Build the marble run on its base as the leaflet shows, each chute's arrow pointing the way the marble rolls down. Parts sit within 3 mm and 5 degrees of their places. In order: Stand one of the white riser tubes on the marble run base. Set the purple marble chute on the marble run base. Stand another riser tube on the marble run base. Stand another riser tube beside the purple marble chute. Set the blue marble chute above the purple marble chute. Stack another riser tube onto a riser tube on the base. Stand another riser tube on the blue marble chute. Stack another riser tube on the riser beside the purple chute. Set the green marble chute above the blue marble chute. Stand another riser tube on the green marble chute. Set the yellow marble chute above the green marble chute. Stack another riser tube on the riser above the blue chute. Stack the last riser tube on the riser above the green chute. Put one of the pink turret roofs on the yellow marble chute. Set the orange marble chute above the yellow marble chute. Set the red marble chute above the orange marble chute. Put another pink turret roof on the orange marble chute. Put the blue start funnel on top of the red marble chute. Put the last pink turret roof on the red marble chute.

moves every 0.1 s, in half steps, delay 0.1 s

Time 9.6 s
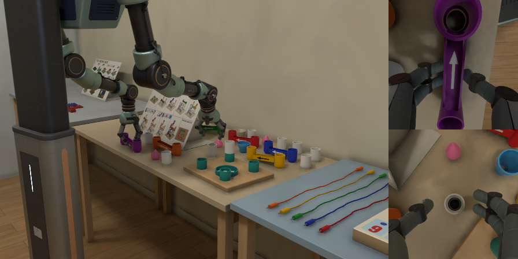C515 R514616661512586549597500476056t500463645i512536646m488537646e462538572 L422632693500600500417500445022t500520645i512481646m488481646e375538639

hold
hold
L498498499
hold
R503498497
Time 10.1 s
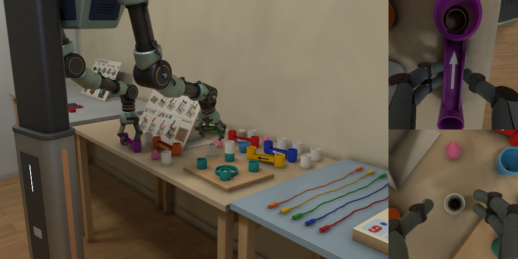C515 R514616661512586549597500476056t500463645i512536646m488537646e463538572 L422632693500600500417500445022t500520645i512481646m488481646e375538638

hold
hold
hold
R498514499t500505500i500495500m500495500 L500484500
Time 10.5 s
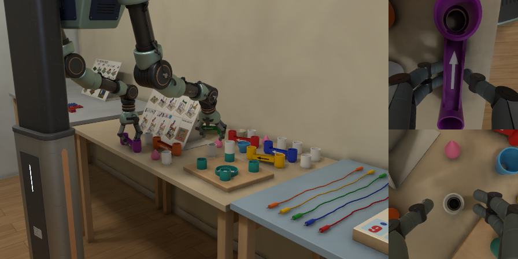C515 R515616661512586549597500476056t500463645i512536646m488537646e463538572 L422632693500600500417500445022t500520645i512481646m488481646e375538638

R497532497 L503468500499498502500
R497550497m500495500 L515448507495486506500
R498556499t500504500i500495500m500495500 L530434514490472512500
R500546500t500504500i500495500m500495500 L545422524483458520500
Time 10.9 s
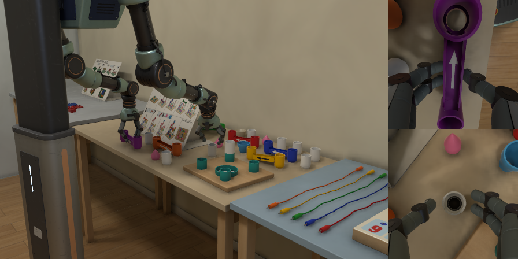C515 R514624661512586549597500476048t500467645i512532646m488532646e466536576 L424624694497600497421496439022t500520645i512481646m488481646e378537640

R501530498t500504500i500495500m500495500 L551424526480450525500
R500514497t500504500i500495500m500495500 L543432523484458523500
Rt500504500i500495500m500495500 L528448513490470518500
Rt500504500i500495500m500495500 L509472502
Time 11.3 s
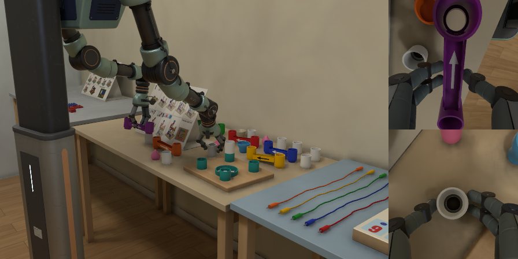C515 R515630661512586549597500476037t500472645i512526646m488526646e468535578 L433610699485597483444477420022t500520645i512480646m488480646e391529652

Rt500504500i500495500m500495500 L500488500500494503500
Rt500501500i500499500m500499500 L497498497500500500500
Rt500506499i500496499m500496499
Rt500511497i500493498m500493498
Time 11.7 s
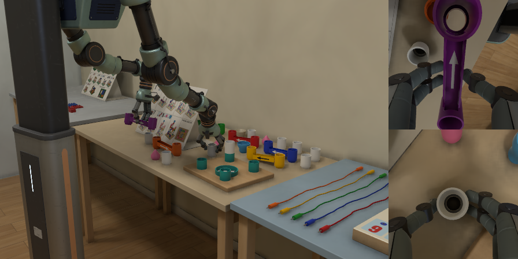C515 R514629661512586549597500476034t500472646i512524647m488524647e468535578 L433608699483597481448475418022t500520645i512480646m488480646e392529653

Rt500513496i500491497m500492497 L498498499500500500500
R498498499t500513496i500490497m500490497
R498492499
R498482499 L498496499
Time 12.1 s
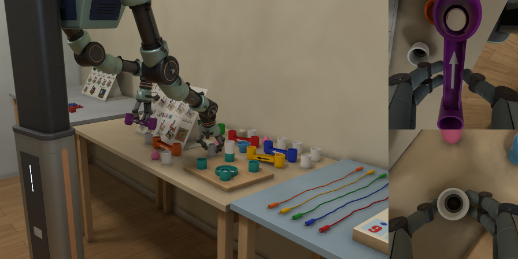C515 R515630661512586549597500476032t500474645i512524646m488523646e468535578 L434608699483597481448475418022t500520645i512480646m488480646e392529653

R498462499
R498436499
R498414499 L498498499
R498396499
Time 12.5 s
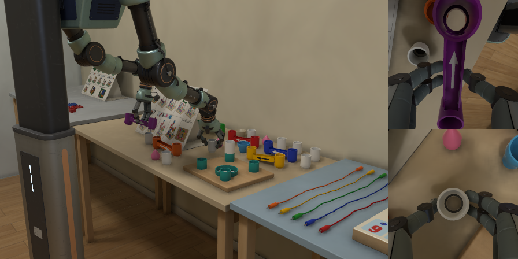C515 R515620661512586549597500476032t500474645i512524646m488523646e463538573 L434608699483597481448475418022t500520645i512480646m488480646e392529653

R501392496
R505406488
R513434469
R526462444500502500500
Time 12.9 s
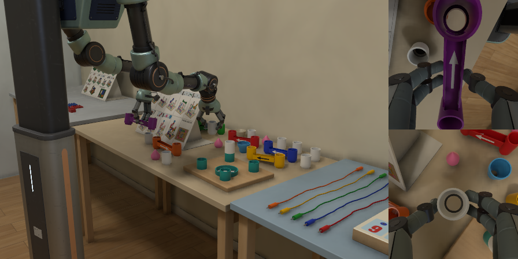C515 R515600659513586549597500475032t500474645i512524646m488523646e460539567 L433608699483597481448475418022t500520645i512480646m488480646e392529653

R539484415500506500500
R550496389500506500500
R555502377500506500500
R559502372500506500500
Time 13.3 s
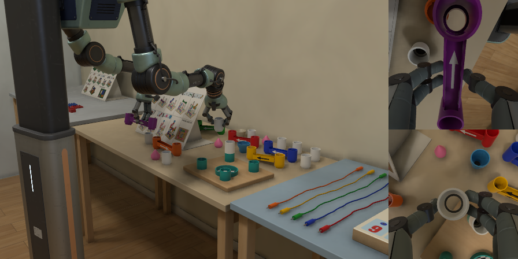C515 R524598641514587548596500472032t500474645i512524646m488523646e467539547 L434608699483597481448475418022t500520645i512480646m488480646e392529653

R558502377502508501500
R556502375500508500500
R556502375500508500500
R554502381500506500500
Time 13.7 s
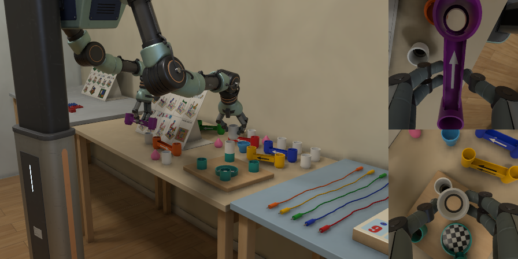C515 R536598615516587547594500467032t500474645i512524646m488523646e479531523 L434608699483597481448475418022t500520645i512480646m488480646e392529654

R549508390500506500500
R539516415
R523528444500504500500
R511536470
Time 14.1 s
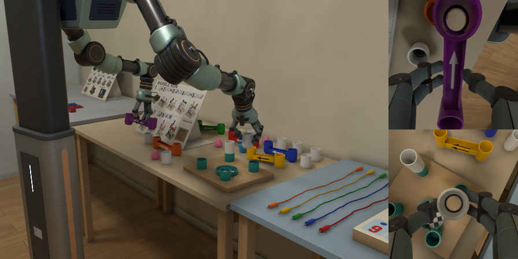C515 R546601595518587547593501464032t500474645i512524646m488523646e486521512 L434608699483597481448475418022t500520645i512480646m488480646e392529654

R500532490
R498516499498500499500
hold
hold
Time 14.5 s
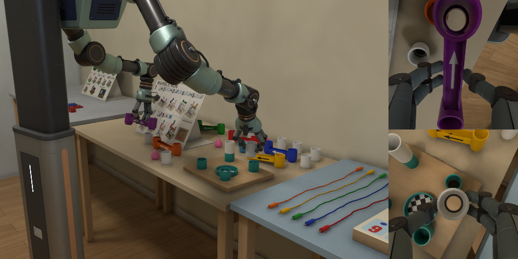C515 R547607592518587546593500463032t500474645i512524646m488523646e485523514 L434608699483597481448475418022t500520645i512480646m488480646e392529654

hold
hold
hold
hold
R496496502
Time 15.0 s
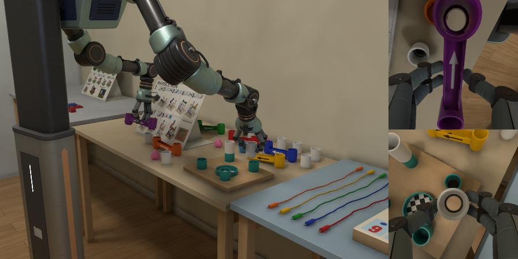C515 R547607592518587546593500463032t500474645i512524646m488523646e485523514 L434608699483597481448475418022t500520645i512480646m488480646e392529654

hold
Lt500490496i500508498m500509496
R497498497
R497500500
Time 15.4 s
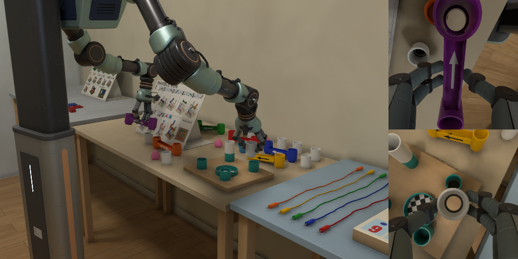C515 R547606592518587546593500463032t500474645i512524646m488523646e485523513 L434608699483597481448475418022t500520645i512480646m488481646e392529654

R503504513
R510508529
R517516545
R521522553497500500500
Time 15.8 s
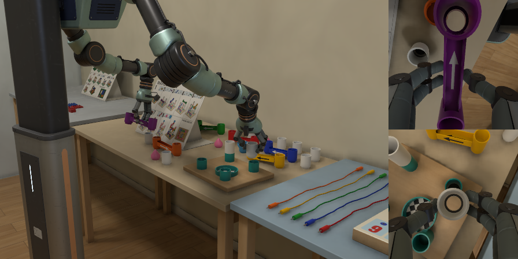C515 R549609597518587546593500463032t500474645i512524646m488523646e485527520 L434608699483597481448475418022t500520645i512481646m488481646e392529654

R516528544
R507528524
R499524507
R497516500
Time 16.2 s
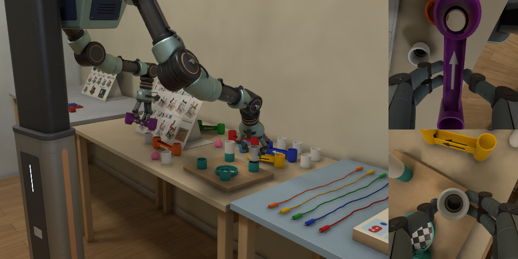C515 R551615604518588545593500463032t500474645i512524646m488523646e485531531 L434608699483597481448475418022t500520645i512481646m488481646e392529653

R498514499
R498514499
hold
R497500500
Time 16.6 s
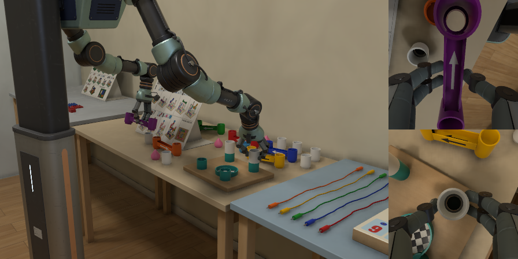C515 R551618604518587545593500463032t500474645i512524646m488523646e485532533 L434608699483597481448475418022t500520645i512481646m488481646e392529654

hold
hold
R498498499t500506498i500495499m500495499 L504492511505494497500
R498496499t500499500i500499500m500499500 L511486525512488492500
Rt500498500i500502500m500502500 L521476541521480484500
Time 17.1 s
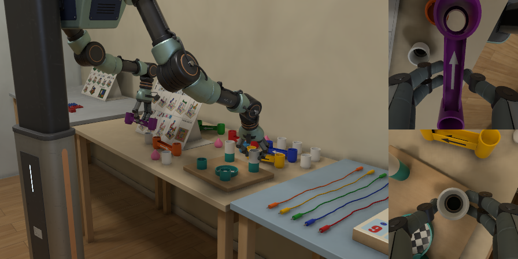C515 R551618604518587545593500463033t500474645i512524646m488523646e485532533 L435607700485597483450478416022t500520645i512481646m488481646e391529653

R498492499t500498500i500503500m500503500 L526470550527476480500
R497484500t500497500i500504500m500504500 L524470546524478483500
R497472500t500493500i500508500m500509500 L517478532516484487500
R500446500500496497500t500492500i500509500m500510500 L507486516509490492500
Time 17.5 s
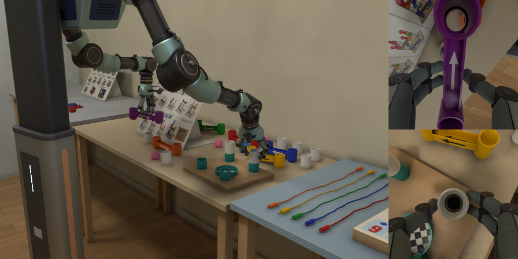C515 R551616604518587545593500463039t500470645i512527647m488527647e485531531 L440602710498600498462497408022t500520645i512481646m488481646e389530652

R503420503495492493500 L501494506
R509404508490484487500 L498498499
R511404512487478481500i500502500
R510420510487480481500
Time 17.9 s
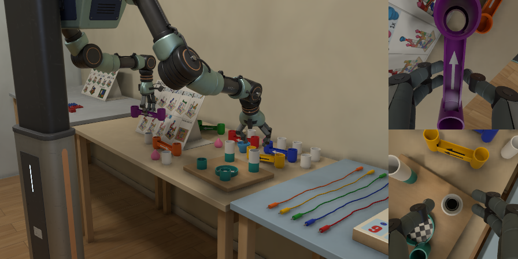C515 R553600605520588543595492471054t500464645i512535647m488535646e488527524 L441601711500600500465500406022t500520645i512481646m488481646e389530652

R505446507490486487500
R502472501495492493500
R500488500
R498496499501500498500
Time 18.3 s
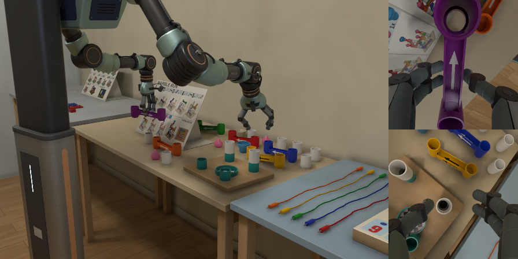C515 R554590606524589539597483480055t500463645i512535647m488536646e490525522 L441601712500600500464500407022t500520645i512481646m488481646e389530652

hold
hold
B500499499
B498494493
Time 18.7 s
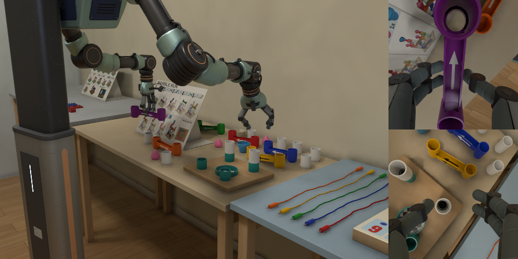C515 R555590606524588540596482480055t500463645i512535647m488536646e490525522 L441601711500600500464500407022t500520645i512481646m488481646e389530652

B494485481
B490473466
B485462452
B482454442
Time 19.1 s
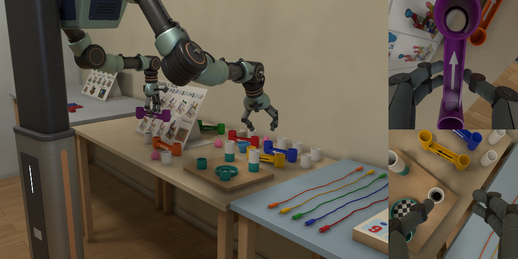C515 R559590590528589537595482474055t500463645i512535647m488536646e490525505 L453602703501600500458500409022t500520645i512481646m488481646e401531643

Lm500508498 B478447432
B476441425
B475441424
B474441423
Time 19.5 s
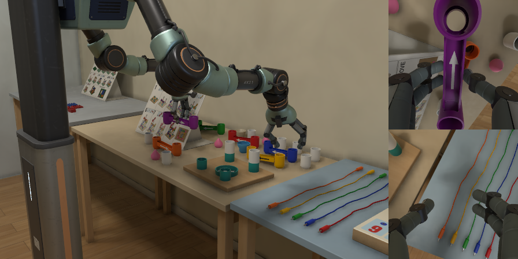C515 R571590533534589532588482455055t500463645i512535647m488536646e485525464 L490601665500600500441500419022t500520645i512480646m488480646e426531618

B475443426
B476444428
B480451436
B484460447
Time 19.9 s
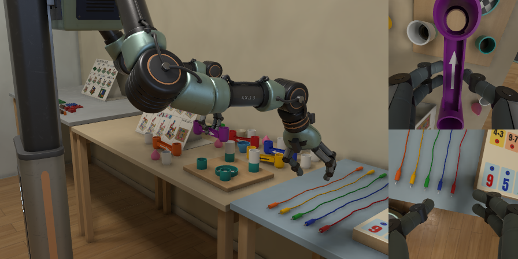C515 R570590475540588524576482438055t500463645i512535647m488536646e472525426 L517601621500600500425500433022t500520645i512480646m488480646e445531589

B488469459
B492479474
B497491489
hold
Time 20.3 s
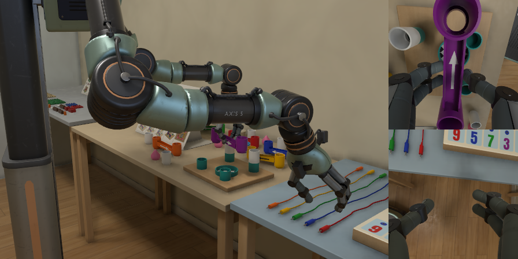C515 R564590445542588520569483430055t500463645i512535647m488536646e464525412 L528601596500600501419500442022t500520645i512480646m488480646e452530576

hold
hold
hold
hold
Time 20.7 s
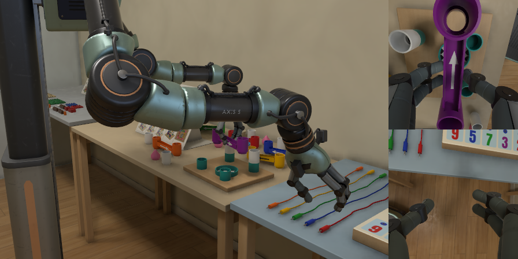C515 R565590447542589519569482430055t500463645i512535647m488536646e464525412 L528602598500600500419500442022t500520645i512480646m488480646e452530576

hold
hold
hold
hold
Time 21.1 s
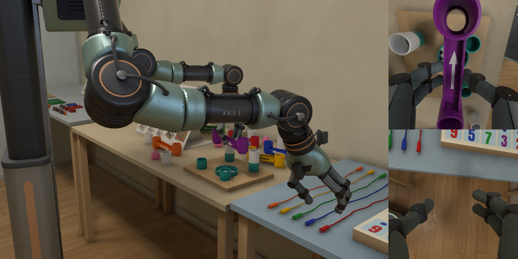C515 R564590446542588520569482430055t500463645i512535647m488536646e464525412 L528601596500600500419500442022t500520645i512480646m488480646e452530576

R498498502
L490502501
L474512501
L453526505
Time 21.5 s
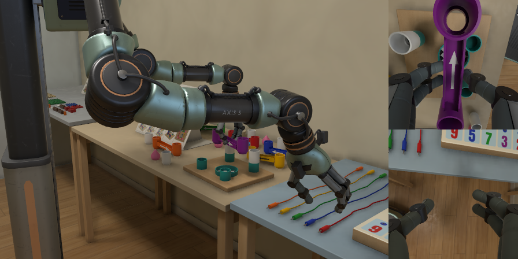C515 R565590446542588520569482430055t500463645i512535647m488536646e464525412 L527602597500600500419500442022t500520645i512480646m488480646e450532576

L432540511500500498500
L428550512
L447554510
L477546504
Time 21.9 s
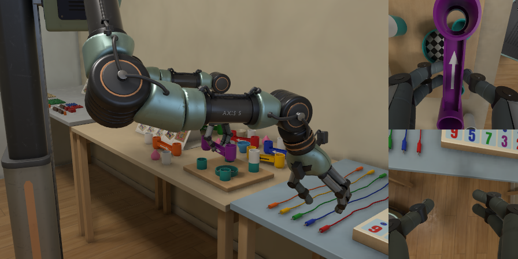C515 R564590446542588520569482430055t500463645i512535647m488536646e464525412 L514611599501600500419501442022t500520645i512480646m488480646e439536576

R500498500 L492540501
L498528502
L498520502
L498514502
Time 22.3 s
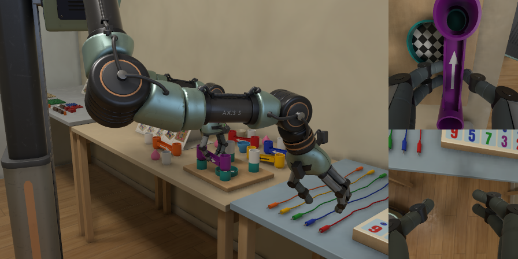C515 R565590446542589520569482430055t500463645i512535647m488536646e465525412 L513619599501600500419501442022t500520645i512480646m488480646e440536577

Lt500490497i500509497
hold
hold
hold
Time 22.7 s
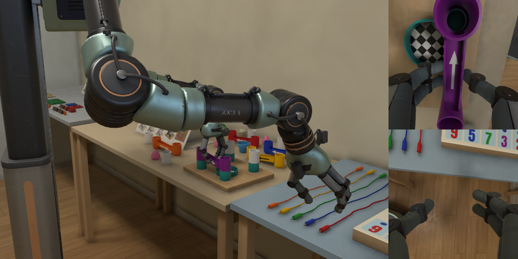C515 R564590446542588520569482430055t500463645i512535647m488536646e465525412 L513620599501600500419501442022t500520645i512481646m488481646e440536577

Lt500494499i500505499m500505499
L496498500t500499500i500501500m500501500
Lt500501500i500498500m500498500
L498496500t500502500i500497500m500497500
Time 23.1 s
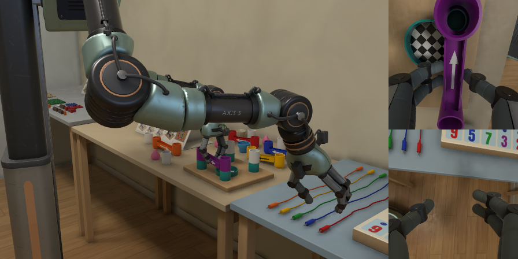C515 R565590446542588520569482430055t500463645i512535647m488536646e465525412 L513620599501600500419501442025t500521645i512480647m488480646e440536577

L498486502t500504500i500496500m500496500
L498470502t500508500i500493500m500493500
L498444502t500515500i500486500m500486500
L496424502i500487500
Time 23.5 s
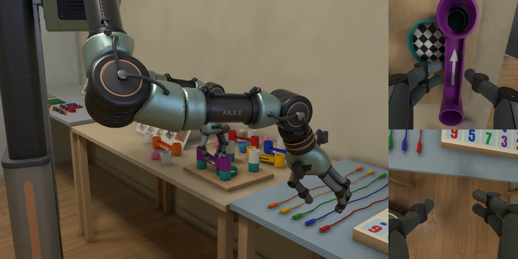C515 R565590446542589520569482430055t500463645i512535647m488536646e465525412 L513614599501600500419501442040t500529646i512472647m488472647e438536576

L491424505498494498500m500491500
L481442512498486496500
L465470528497470490500m500498500
L447496543496456483500
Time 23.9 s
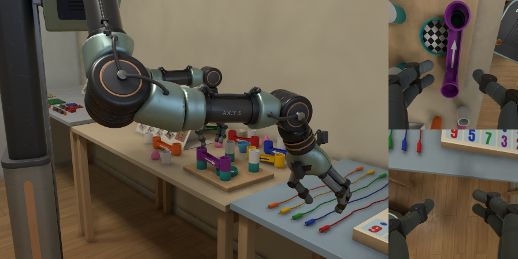C515 R565590446542589520569482430055t500463645i512535647m488536646e465525412 L510602602505600500426503433057t500537645i512464646m488464646e431539577

L425514558495440475500
L412522569493426471500
L404526574491420469500
L403526576493418467500
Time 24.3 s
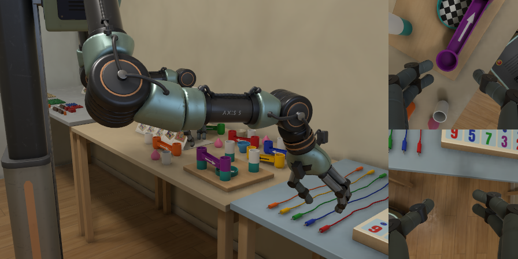C515 R564590446542588520569482430055t500463645i512535647m488536646e465525412 L493606615523597502468510406057t500538645i512463646m488464646e405539588

L406526574493418467500
L408526573493418469500
L414524567493424471500
L423524558495432473500
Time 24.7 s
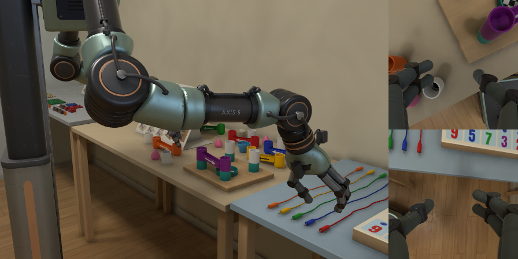C515 R564590446542588520569482430055t500463645i512535647m488536646e465525412 L475611630539591516526506404057t500538645i512463646m488463646e381530598

L443524544496448479500
L463522528498466486500
L482514514499484492500
L494506503500494498500
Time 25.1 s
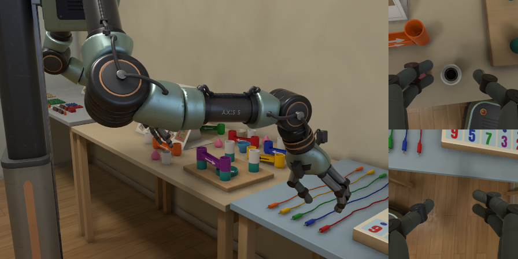C515 R564590446542588520569482430055t500463645i512535647m488536646e465525412 L466616637543586525551499414057t500538645i512463646m488463646e376526599

L498500500
hold
L498500500t500496500i500504500m500504500
L498514500t500495500i500505500m500505500
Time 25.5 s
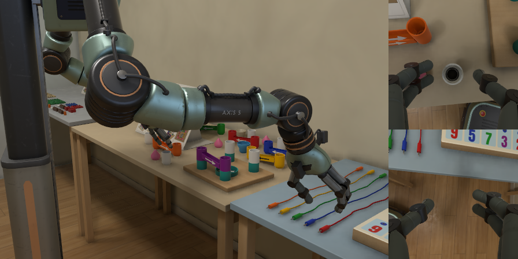C515 R565590446542588520569482430055t500463645i512535647m488536646e465525412 L466616638543587526551500414056t500537645i512464646m488464646e376527599

L500532498t500495500
L500548498t500495500i500505500m500505500
L500554498t500495500i500505500m500505500
L498546500t500495500i500505500m500505500
